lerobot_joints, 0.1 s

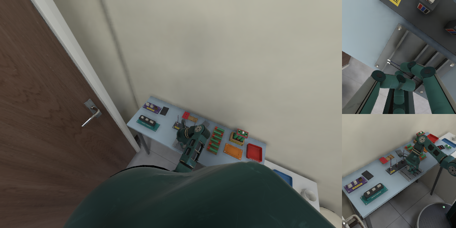R joints 65 11 89 47 -101 94, 313 -284 35, 9 6 -99, -87 -49 -10, 14, tips 0 22 122, 10 6 153, -10 6 153. Torso joints 720. Base. Head -35 55. Camera 89 -42 824, 47 -33 -82, -57 -82 0
{"j1.pos": 65.4, "j2.pos": 11.2, "j3.pos": 88.9, "j4.pos": 46.8, "j5.pos": -100.6, "j6.pos": 94.3, "grip.pos": 9, "thumb_x.pos": 0.0, "thumb_y.pos": 22.0, "thumb_z.pos": 122.1, "index_x.pos": 10.2, "index_y.pos": 5.9, "index_z.pos": 152.5, "middle_x.pos": -10.4, "middle_y.pos": 6.0, "middle_z.pos": 152.6, "t1.pos": 720.0, "forward.pos": 0.0, "left.pos": 0.0, "turn_left.pos": 0.0, "pan.pos": -34.9, "tilt.pos": 55.0}

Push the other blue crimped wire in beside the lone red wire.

{"j1.pos": 65.4, "j2.pos": 11.2, "j3.pos": 88.9, "j4.pos": 46.7, "j5.pos": -100.6, "j6.pos": 94.2, "grip.pos": 9, "thumb_x.pos": 0.0, "thumb_y.pos": 22.0, "thumb_z.pos": 122.9, "index_x.pos": 9.8, "index_y.pos": 5.7, "index_z.pos": 151.6, "middle_x.pos": -10.3, "middle_y.pos": 6.0, "middle_z.pos": 152.6, "t1.pos": 720.0, "forward.pos": 0.0, "left.pos": 0.0, "turn_left.pos": 0.0, "pan.pos": -34.9, "tilt.pos": 55.0}
